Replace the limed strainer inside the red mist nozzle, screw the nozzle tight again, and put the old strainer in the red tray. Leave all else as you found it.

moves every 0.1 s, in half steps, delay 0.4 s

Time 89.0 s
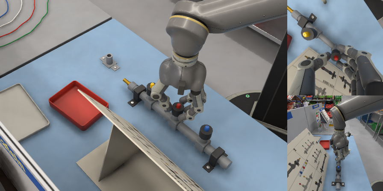C549 R526690406500600500599500489029t500475676i530514676m500528679r470515676e618586411

R500500498500392500500t500494501i500509502m500499500
R500498500500392500500i500505501r500505501
R500498500500394500500
R500500500500394500500
R500500500500394500500t500501500r500501500
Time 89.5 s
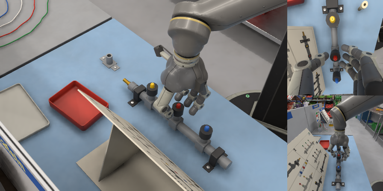C549 R527691405500600500573500569044t500467675i530528677m500534678r470528677e614578417

R502498500500396500500
R502498502500396500500
R500500500500394500500
R500500500500394500500
R500500500500394498500
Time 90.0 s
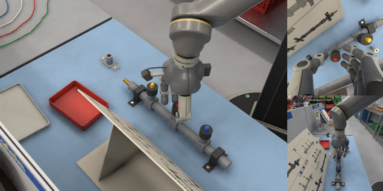C549 R527691405500600500477500597043t500466676i530531678m500532678r470531678e608569426

R500498500500394498500
R500500502500396500500
R502500502500396500500
R500500500500394500500
R500500500500394500500
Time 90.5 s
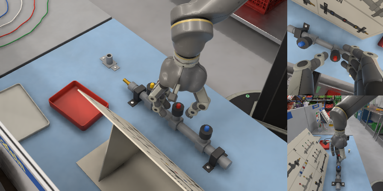C549 R527691405500600500405500530042t500466676i530531678m500532678r470531678e601564435

R500500502500396498500
R500500502500396498500
R498500500500394500500
R500500500500394500500
R500498500500394500500
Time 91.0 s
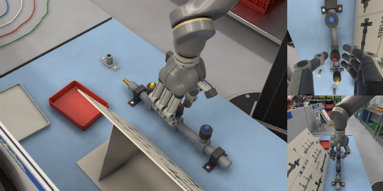C549 R527691406500600500426500433042t500466676i530531678m500532678r470531678e595561445

R500500500500394500500
R500500500500394500500
R500500500500394500500
R500500500500394500500
R500500500500396500500
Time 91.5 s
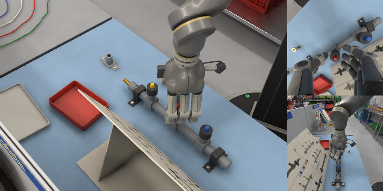C549 R527690406500600500520500402042t500466676i530531678m500532678r470531678e589561454

R500500498500396500500
R500500498500394500500
R500500500500402500500
R500500500500440500500
hold
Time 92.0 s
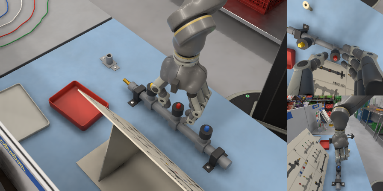C549 R527690406500600500594500467042t500466676i530531678m500532678r470531678e584563462

R500500498500498500500
hold
hold
Rt500505500i500496500m500495500r500496500
R498498500t500512500i500488500m500488500r500488500
